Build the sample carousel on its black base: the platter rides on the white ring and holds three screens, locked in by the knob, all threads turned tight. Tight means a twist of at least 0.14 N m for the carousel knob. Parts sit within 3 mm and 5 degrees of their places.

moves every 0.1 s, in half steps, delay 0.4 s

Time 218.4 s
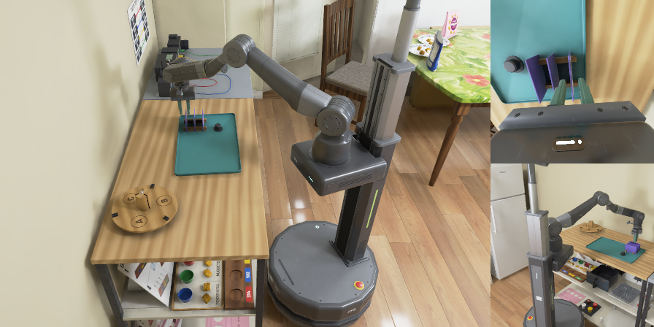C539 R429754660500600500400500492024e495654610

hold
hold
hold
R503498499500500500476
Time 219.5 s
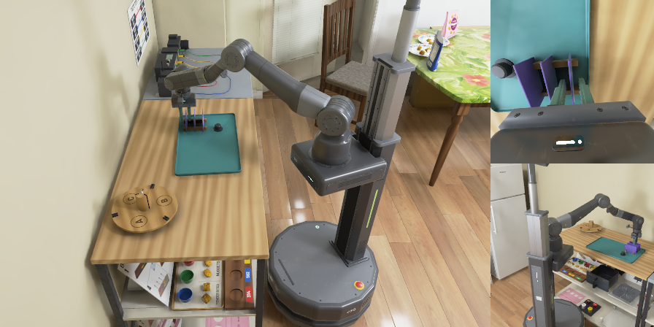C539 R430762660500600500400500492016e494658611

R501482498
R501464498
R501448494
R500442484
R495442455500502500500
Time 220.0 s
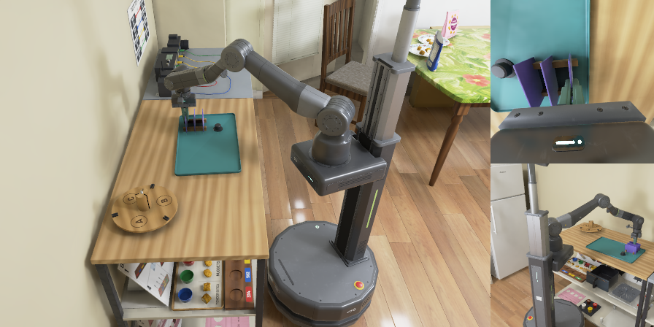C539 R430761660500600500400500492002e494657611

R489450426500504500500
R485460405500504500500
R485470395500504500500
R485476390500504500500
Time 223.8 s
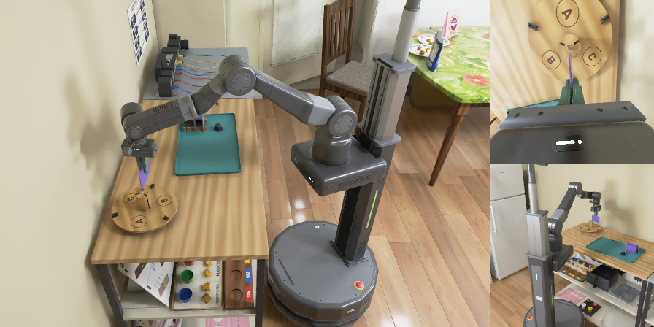C539 R408735533500600500400500509002e494643541

R503512499
R503506499
R503502499
hold
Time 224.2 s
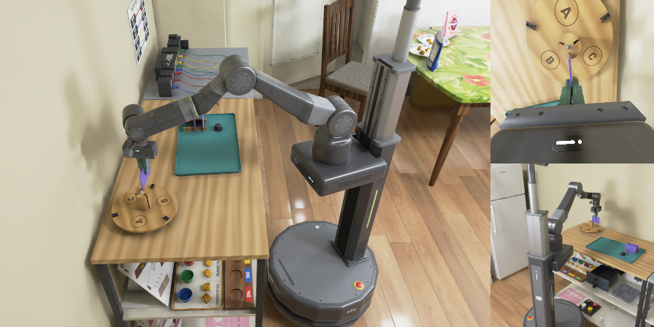C539 R408738533499600500400499509002e494644541

hold
hold
R502504501
R502514501
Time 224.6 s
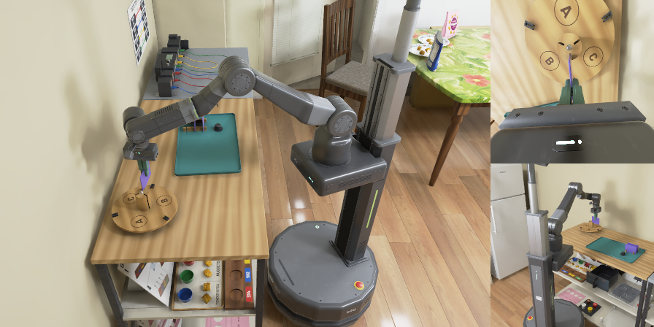C539 R408739533499600500400499509002e494644541

R502530501
R503542499
R503546499
R503540499
R502532501
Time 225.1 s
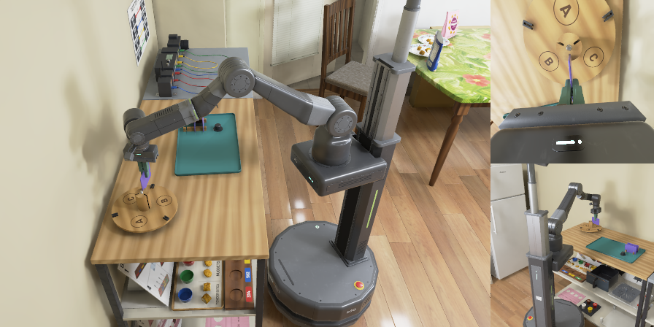C539 R408744533499600500400499509002e493646540

R502524501
R502516501
R503510499
hold
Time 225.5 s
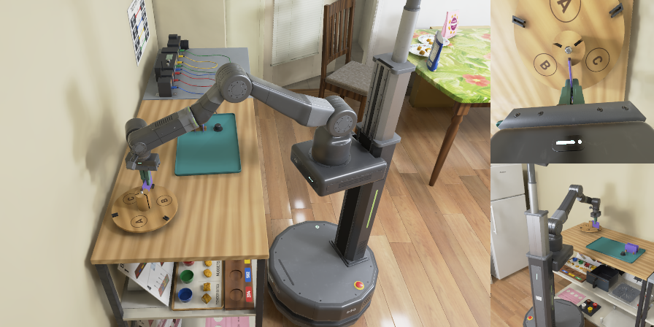C539 R408752533499600500400499509002e491650540

hold
R502500501500500500522
hold
hold
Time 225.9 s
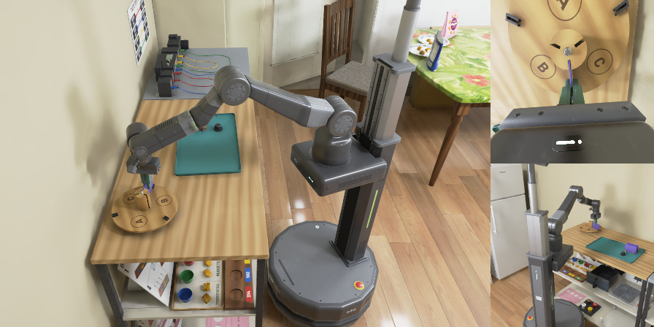C539 R408754533499600500400499509002e490652540

hold
hold
hold
R503482499
R503468499
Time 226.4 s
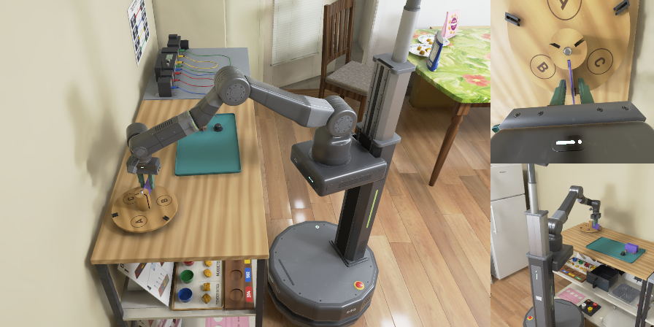C539 R408755533499600500400499509024e490652540

R503456502
R504454509
R511460532501498498500
R517472560503498499500
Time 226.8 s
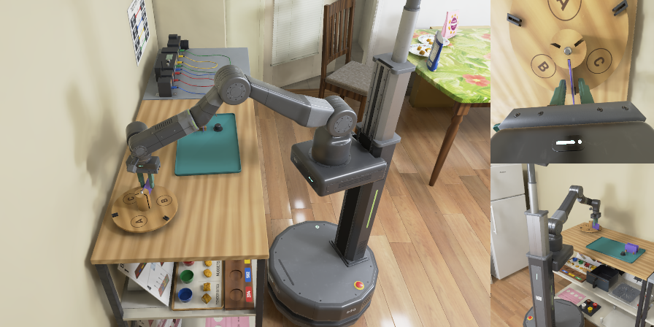C539 R408751533499600500400499509024e491650540

R522482583503498499500
R527490598503496499500
R527498605504496500500
R527500605504496500500
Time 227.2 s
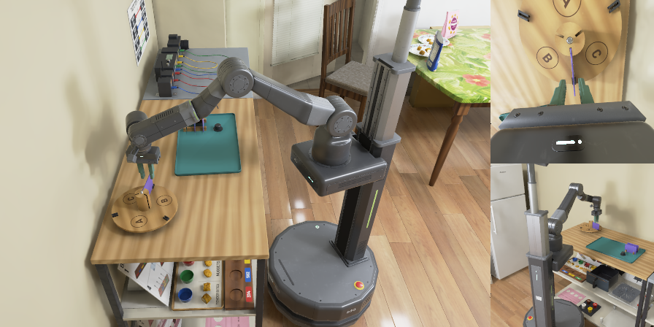C539 R410743540499600501400499508024e493643544

R528504604505496499500
R528504604504496500500
R528506604504496500500
R528506604504498500500
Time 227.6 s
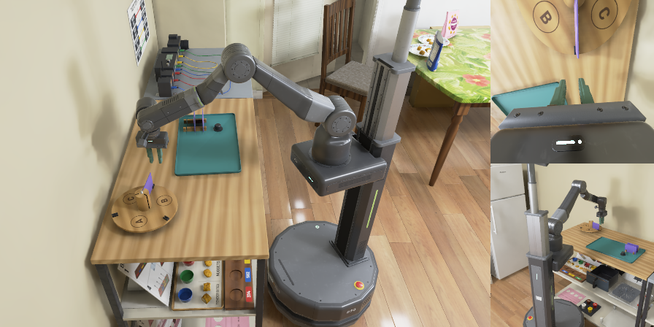C539 R416743565499600503400499505024e495637555

R528506604504498500500
R528506604505496499500
R528506604505496499500
R529506602504496500500
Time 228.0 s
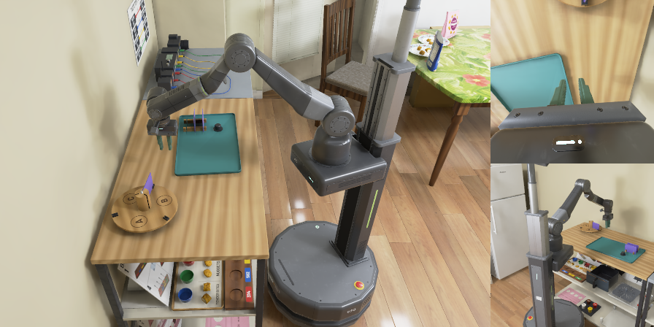C539 R421744585499600506400499503024e497634566

R528504604504496500500
R528504604504496500500
R528506604504496500500
R528504604504498500500
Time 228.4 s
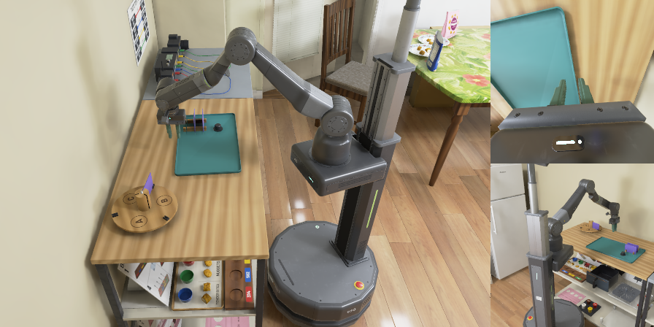C539 R427746608499600509400499500024e498634578

R526504603504498500500
R528506601504496500500
R526508593504496500500
R523510582504498500500
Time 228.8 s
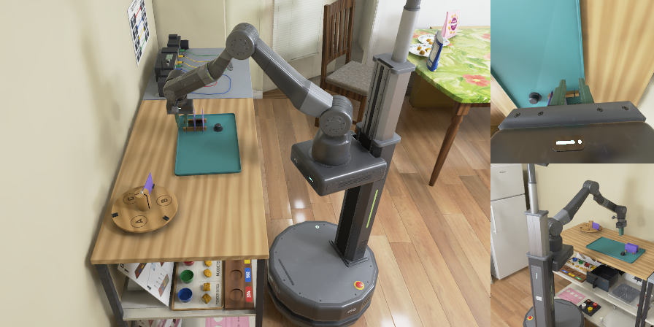C539 R432748632499599512400500497024e499635590

R517510557504498500500
R512510531
R505506510
hold
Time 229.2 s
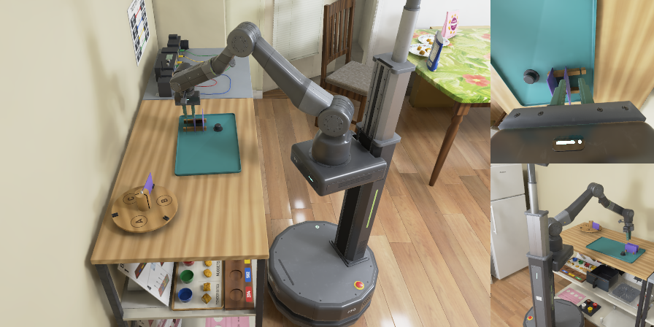C539 R438750654499599515400500495024e500639601

hold
hold
hold
hold
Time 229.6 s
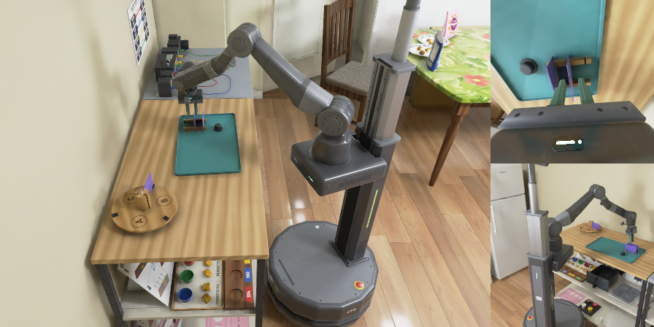C539 R438752657499599516400500494024e500640603

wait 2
R507510500500498500500
R512522500500496500500
R510534499
R505540499
R503534499
R503518499
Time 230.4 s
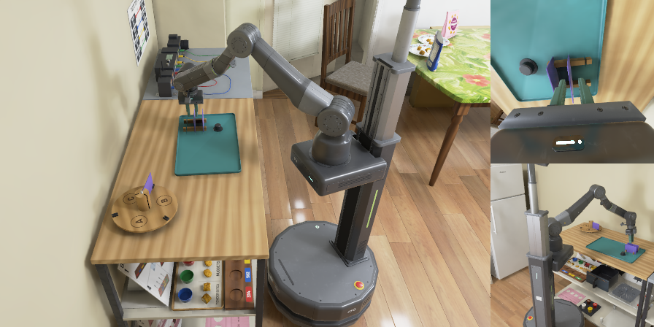C539 R439754657499599515400500493024e500641604

R503506499
hold
hold
hold
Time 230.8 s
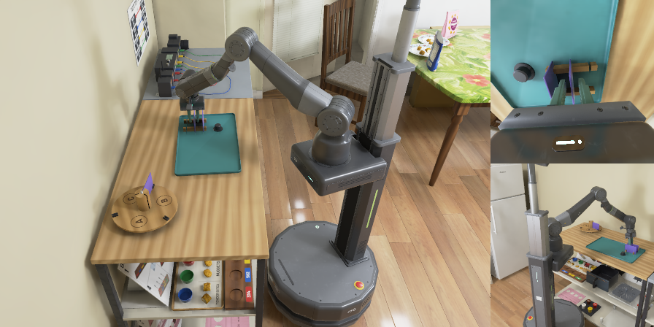C539 R440761657499599515400500493024e498645605

R503498499500500500476
hold
hold
hold
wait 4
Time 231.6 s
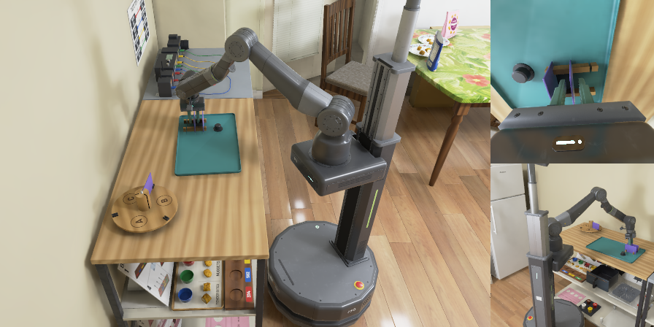C539 R440762657499599515400500493018e498645605

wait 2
R503482499
R502466497
R500454496500498500500
R499450490500496500500
R492452467500486500500
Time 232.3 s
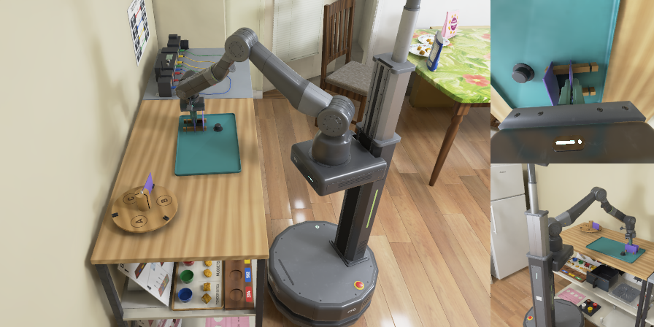C539 R440761657499599515400500493002e498644605

R484454439500476500500
R477460418500470500500
R473468406500466500500
R471472401500462500500
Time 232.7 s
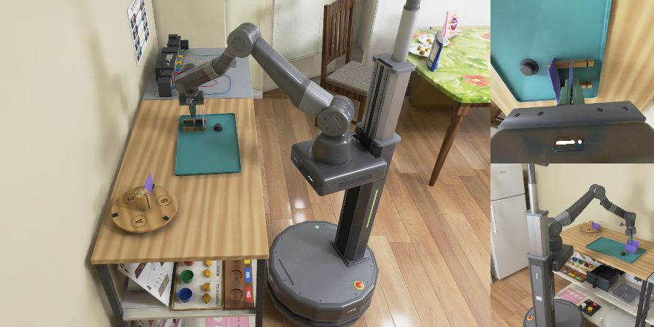C539 R439751654498599515401500487002e501638601

R471476401499462502500
R471476401499462502500
R471478401500462500500
R471478401500462500500
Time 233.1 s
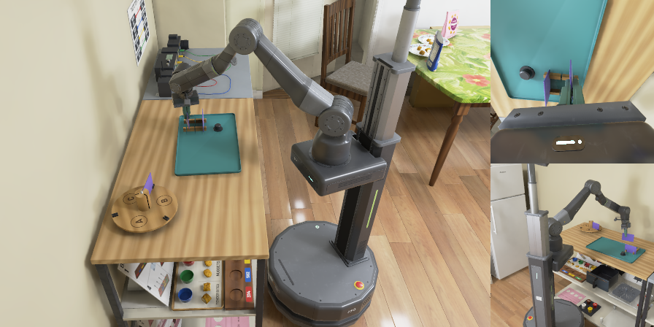C539 R433744634494599515407500463002e502631590

R473480402500462500500
R473480402499462502500
R471478401497462501500
R471478401500462500500
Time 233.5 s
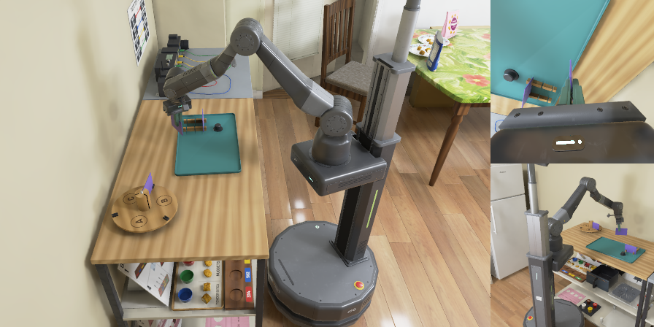C539 R426739612490599512422500438002e502628578

R471478401500462500500
R471478401500464500500
R471478401499464502500
R471480401499462502500
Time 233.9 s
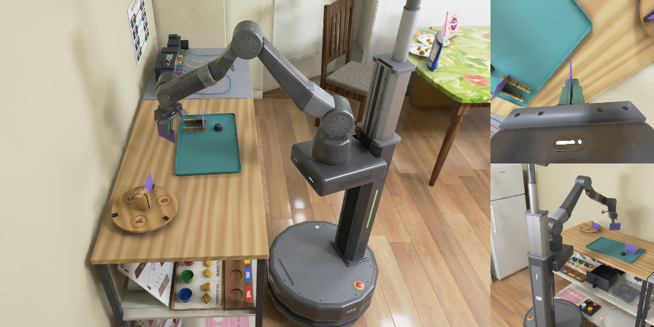C539 R419735591487599509443500418002e502627568

R473482402500462500500
R474486400498462499500
R474490400498462499500
R473490402499462502500
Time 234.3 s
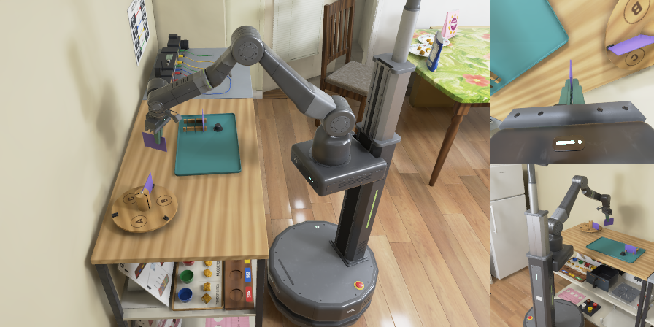C539 R412731569485599505469500405002e502628558

R473494402499462502500
R473496402499462502500
R471500401500462500500
R473502402500462500500
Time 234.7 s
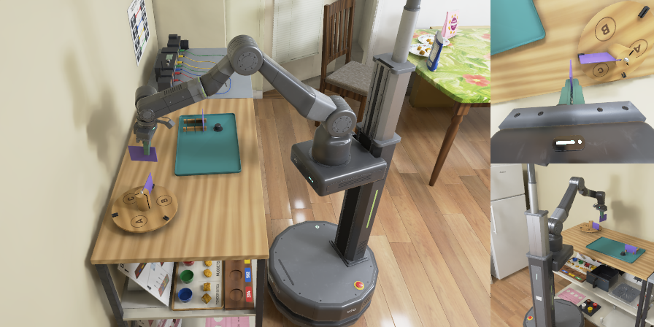C539 R406728547485599500497500400002e500633548

R476508406499464502500
R480514422499472502500
R485520444499478502500
R493522470
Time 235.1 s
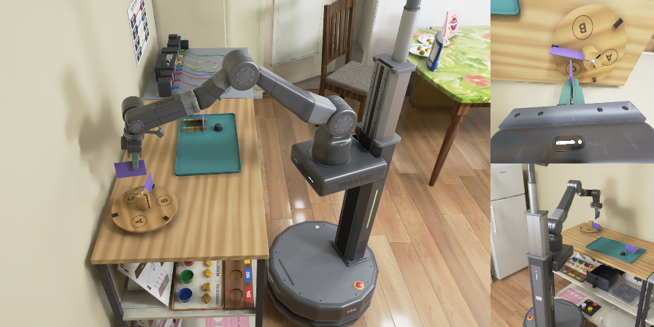C539 R399729525486599496526500403002e496642538

R499520490500496500500
R503512499
R502504501
hold
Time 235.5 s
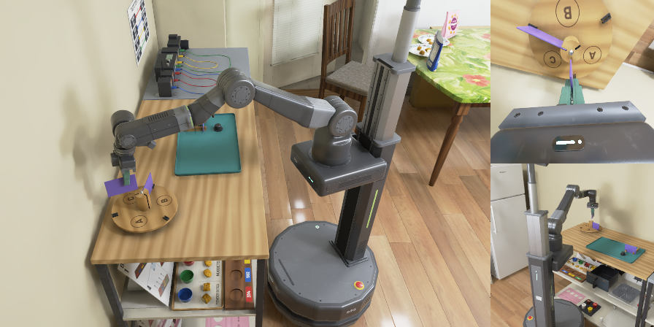C539 R396734512486599493542500409002e493651532

hold
hold
hold
R503498502
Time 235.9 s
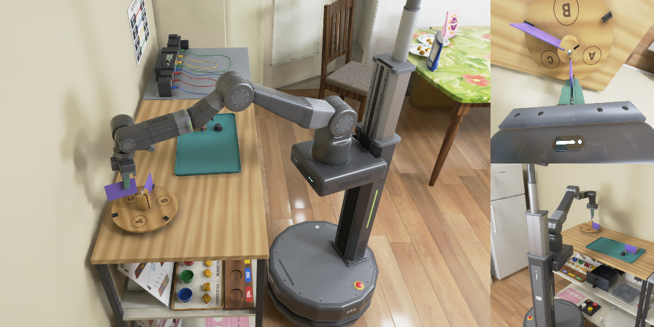C539 R396735512486599493542500409002e492652532

R502498504
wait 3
R502502501
R502508501
R502512501
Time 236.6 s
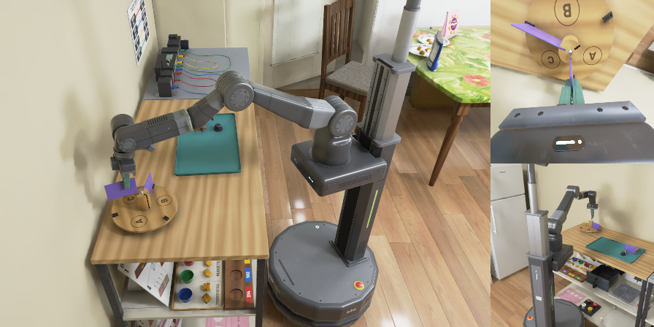C539 R396735512486599493542500409002e492652532

R504514500
R504510500
R502506501499500502500
hold
hold
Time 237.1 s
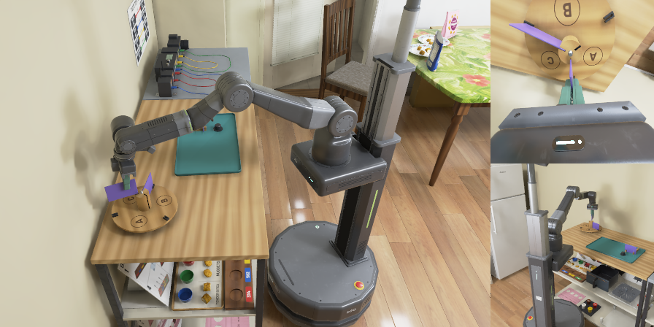C539 R396737513486599493542500409002e492653532

hold
R503506499
R503516499
R502532501
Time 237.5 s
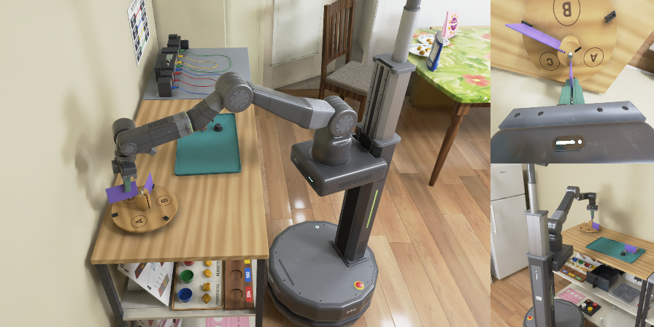C539 R396739513486599493542500409002e492653532

R502542501
R502544501
R502538501
R502532501
R502526501
